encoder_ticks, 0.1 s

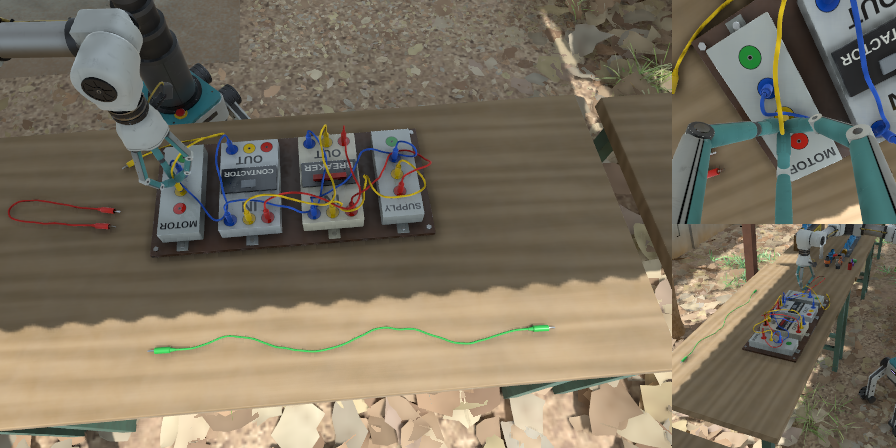R joints 101 51 -91 89 93 -93 51, 661 -346 95, 0 0 -100, 97 -23 0, 1, tips 0 -8 198, 5 3 198, -6 3 198. Torso joints 278. Base. Camera 1236 -495 876, -30 32 -90, 76 65 -2
3198,2628,1009,3058,3106,990,2631,1,0,-8,198,5,3,198,-6,3,198,278,0,0,2048

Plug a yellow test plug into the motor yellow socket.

3192,2628,1008,3059,3102,996,2632,9,0,5,193,-12,-7,190,11,-7,190,278,0,0,2048
